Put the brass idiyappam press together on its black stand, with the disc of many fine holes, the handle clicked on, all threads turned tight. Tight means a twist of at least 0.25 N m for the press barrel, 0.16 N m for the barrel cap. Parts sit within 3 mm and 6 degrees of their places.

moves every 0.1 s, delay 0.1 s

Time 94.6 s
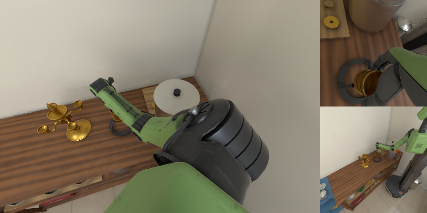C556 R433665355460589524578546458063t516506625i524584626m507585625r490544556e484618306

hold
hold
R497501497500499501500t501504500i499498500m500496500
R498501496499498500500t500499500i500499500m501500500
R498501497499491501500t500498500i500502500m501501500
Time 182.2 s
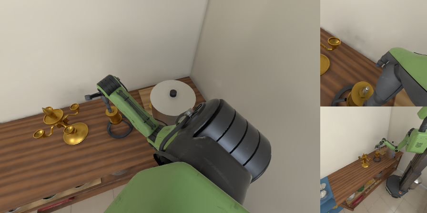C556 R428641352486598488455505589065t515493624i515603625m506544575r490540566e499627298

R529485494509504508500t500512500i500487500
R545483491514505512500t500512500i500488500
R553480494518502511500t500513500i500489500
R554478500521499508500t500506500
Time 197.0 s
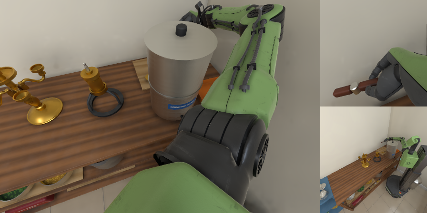C556 R523589447425563522520490597006t517530624i516558625m506545563r490543556e564542342

R500475499t503529488i505472486e499476500
R500475499i506472486e499477500
R500477498e500477500
R500477498e500477500
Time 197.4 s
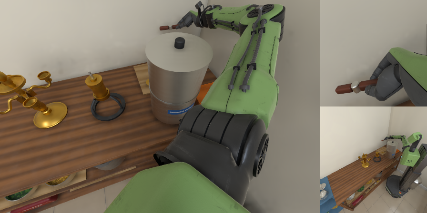C556 R523588447425563522520490597006t518530624i516557625m506545563r490543556e564542342

R500476499e500477500
R500475499e499476500
R499475499e499477500
R499477498e500477500
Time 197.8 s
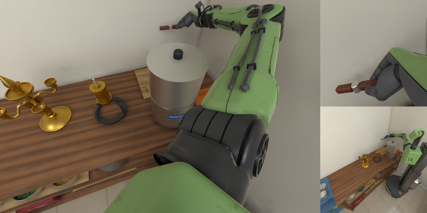C556 R523588447425563522520490597006t518530624i516557625m506545563r490543556e564542342

R500477498e500477500
R501476499e500477500
R500476499e499477500
R499476499e500477500
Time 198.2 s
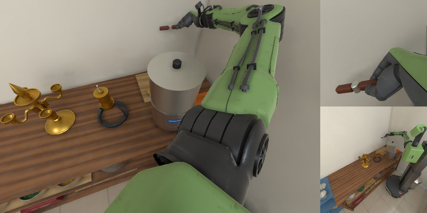C556 R523589447425562522520490597006t518530624i516557625m506545563r490543556e564542342

R500476498e500477500
R500475499e499477500
R500476499e500477500
R500476499e499477500
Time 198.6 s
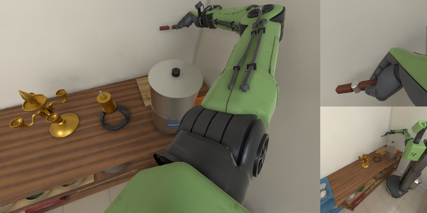C556 R523589447425562522520490597006t518530624i516557625m506545563r490543556e564542342

R500476498e500477500
R500476498t501529488e500477500
R500477499e500477500
R500476499e499477500
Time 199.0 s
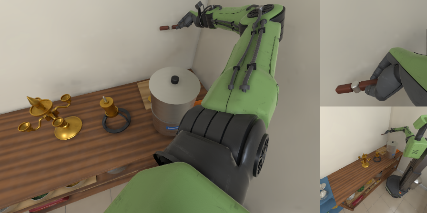C556 R523589447425563522520490597006t517531624i516557625m506545563r490543556e564542342

R500476499e500477500
R500475499e499477500
R500477498e500477500
R499479498e500478500
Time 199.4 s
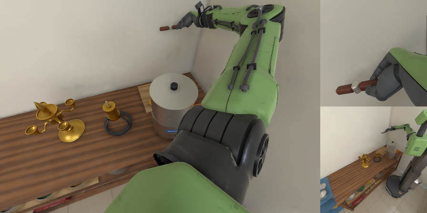C556 R523589447425563522520490597006t517531624i516557625m506545563r490543556e564542342

R499482499e501480500
R500485499e500484500
R500489500e500489500
R500493500t501527490i505474488e500493500
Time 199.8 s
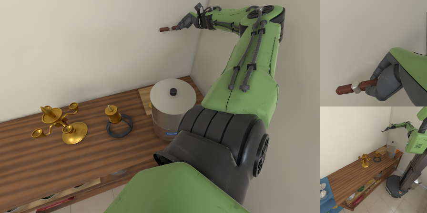C556 R523590446425563523521489597006t517531624i516557625m506545563r490543556e564544342

R500496500t500519494i503482493m500500499r500500499e500496500
Rt500513496i502487496
hold
hold
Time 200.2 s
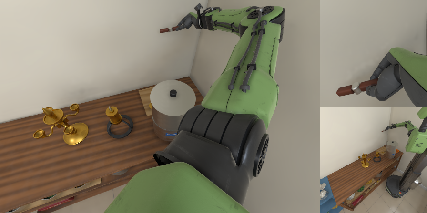C556 R523590446425563523521489597007t516530624i516558626m506545562r490543555e564544342

R492502496499499500500t501515495i503484494r500500501
R484506492498498501500t501516495i503483493m500500501
R475512486498496502500t501517495
R469515482497496503500
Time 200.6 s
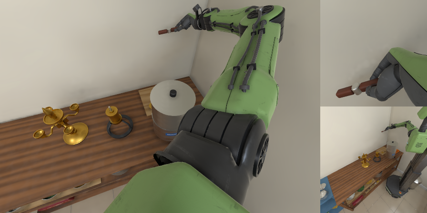C556 R519592444424562520519491598006t516530624i516558625m507545562r490543556e564545342

R466516479497497504500
R465516477498497505500t502518494
R465516476499499505500
R466515474499501506500
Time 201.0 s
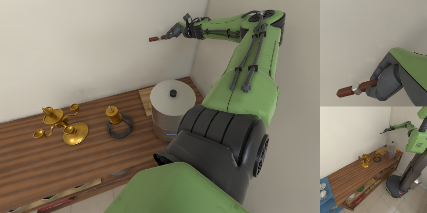C556 R506598436421559515515495599007t515529624i516557625m507545563r490543556e566547341

R466514473500503507500
R468514471500506508500
R469513468500508508500
R470512466500508507500
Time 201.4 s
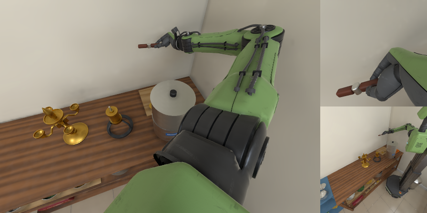C556 R490605423416550520522498598006t515530624i516558625m507545563r490543556e570559338

R470512461499509506500
R471512458498509505500t503521493i504480492
R473510454497508504500t503525491i504477490
R475509452496507503500t504529489i503473487
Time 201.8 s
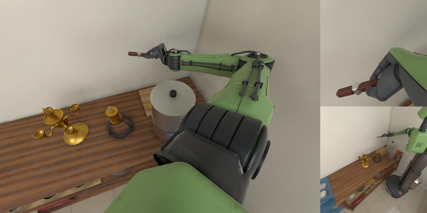C556 R477611407415543530534502594006t515530624i521557626m507545563r490543556e571579331

R477508451495505502500t506532486i501470483
R479507450495503501500t508535484i504467481
R480507450495500500500t508537482i506466480
R480507450495498499500t508537482
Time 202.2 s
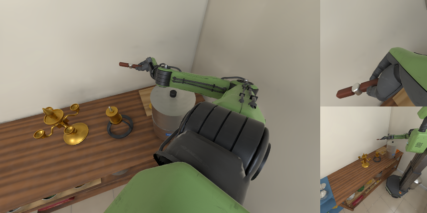C556 R468614386416544533540510591005t515530624i516557625m507545563r490543556e566598322

R479506450495496499500
R478507451496494499500
R475509453497491499500
R471510457499489500500
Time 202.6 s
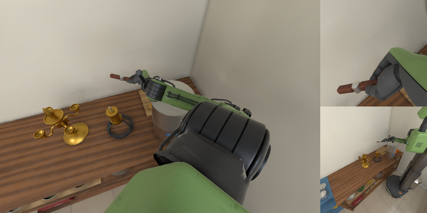C556 R459617365415548524534515593005t518531624i516557625m507545563r490543556e556617308

R465514463501486501500
R460519470505485501500
R458524478508485502500
R457528484510487503500
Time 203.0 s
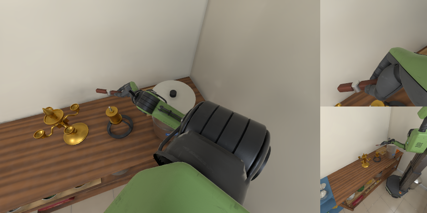C556 R443623350412546508515512598005t519531624i516557625m507545563r490543556e541630289

R459530488511489504500t502536482
R464530491512491504500
R473526493510494503500
R482519494507496502500
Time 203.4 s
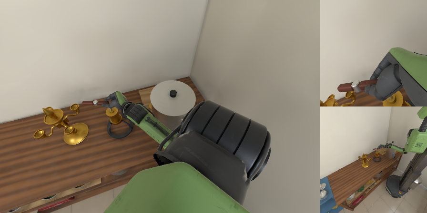C556 R427635345409541502501496600005t519531624i516557625m507545563r490543556e528635276

R492510497504498502500
R498504499t501529487i506472486m500500499r500500499
Rt499522492i504479491
Rt499516495i503485494
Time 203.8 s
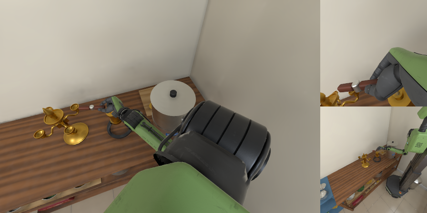C556 R423639344408539502499491600005t518531624i516557625m507545562r490543555e526635274

Rt499517495
hold
B500500495
B500500481
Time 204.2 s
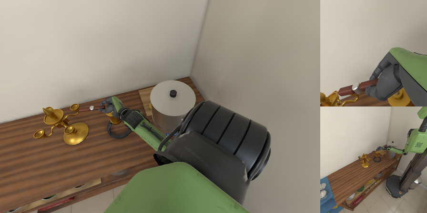C556 R423639344408539502499491600006t516530624i517557625m507545562r490543555e526635274

R501499500 B500500465
R502499501500500500500 B500500457
B500500462
Rt503521493i502482493m500500501r500500501 B500500479
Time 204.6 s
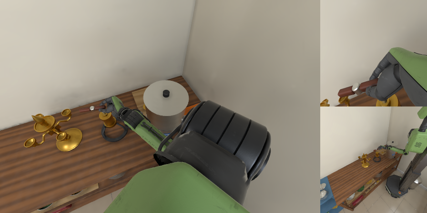C556 R424639345408539502499491600006t515530624i517557625m507545562r490543555e527635274

R498500499t504522492i503481492
Rt503518494i502484494
R498500499
Rt504517494
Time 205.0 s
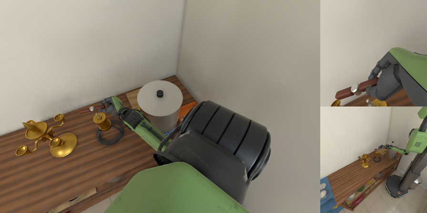C556 R424639344408539502499491600006t515531624i518558626m507545563r490543556e526635274

hold
hold
hold
R501508499502499500500
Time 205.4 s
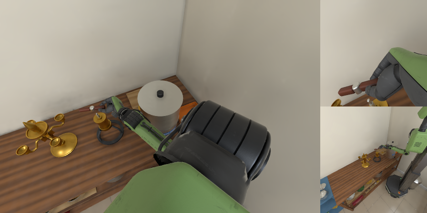C556 R423639344408539502499491600006t517530624i516558626m507545563r490543556e526635274

R503516498504499500500
R503517498
R502512499
R500506500
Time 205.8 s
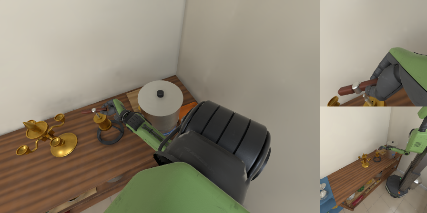C556 R424644344408539503498487599006t517530624i516558626m507545563r490543556e527635273

hold
hold
R500500500
hold
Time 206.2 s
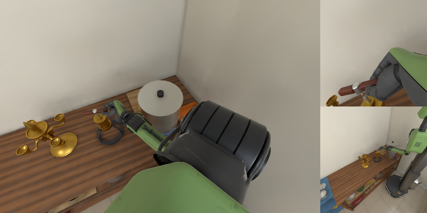C556 R424645344408539503498487599006t517530624i516558626m507545563r490543556e527635273

R500502500501500499500t501517495
R500505500503499498500
R500506500
R500507500501500499500
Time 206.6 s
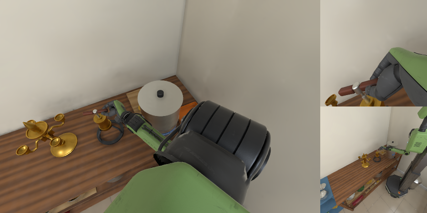C556 R424647344409541503497485599006t517530624i516558626m507545563r490543556e527635273

R500506500
R500506500
R500504500
hold
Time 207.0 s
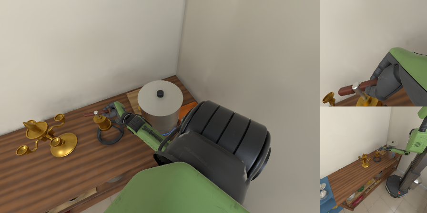C556 R424649344409541503496485599006t517530624i516558626m507545563r490543556e527635273

hold
Rt500513496i502487495
Rt500504499i501496499
Rt500499500i500501500
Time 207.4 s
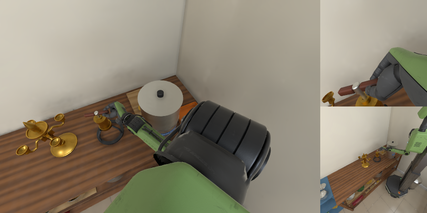C556 R424650344409541503496485599007t517530624i516558626m507545563r490543556e527635273

Rt500498500i500502500
Rt500497500i499503500
Rt500496500i499504500
Rt499492500i499511500m500498503r500498504
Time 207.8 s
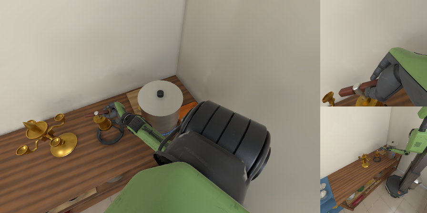C556 R424649344409541503496485599012t517526624i515562626m507545563r490543556e527635273

Rt499495500m500499503r500497506
Rt499498500m500499507r500497507
Rm500500506r500499505
Rm500500506r500500504
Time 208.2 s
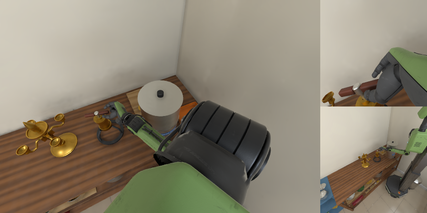C556 R424649344409541503496485599021t516522624i515572626m507543570r490540563e527635273

Rm500500504
hold
R499499499500500497500m499500502
R498498499499500494500
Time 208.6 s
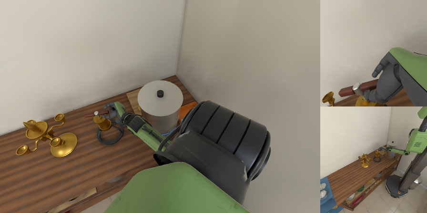C556 R424649344410542503496485599020t516522624i515572626m506543573r490540566e527635273

R496497499499499491500m500500501
R495496499499498488500
R493495499498497484500
R492495499498496482500
